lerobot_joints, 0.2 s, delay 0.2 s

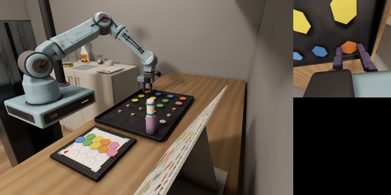R joints -78 62 -42 91 37 56 89, 407 452 807, 0 1 -100, -100 -1 0, 34. Torso joints 517. Base. Camera 883 -437 1184, -45 80 -39, 88 48 -2
{"j1.pos": -77.7, "j2.pos": 61.6, "j3.pos": -42.0, "j4.pos": 91.1, "j5.pos": 37.5, "j6.pos": 56.3, "j7.pos": 88.7, "grip.pos": 47, "t1.pos": 516.6, "forward.pos": 0.0, "left.pos": 0.0, "turn_left.pos": 0.0}

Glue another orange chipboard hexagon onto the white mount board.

{"j1.pos": -76.7, "j2.pos": 56.8, "j3.pos": -43.8, "j4.pos": 97.2, "j5.pos": 37.0, "j6.pos": 55.9, "j7.pos": 83.6, "grip.pos": 43, "t1.pos": 516.4, "forward.pos": 0.0, "left.pos": -0.1, "turn_left.pos": 0.0}
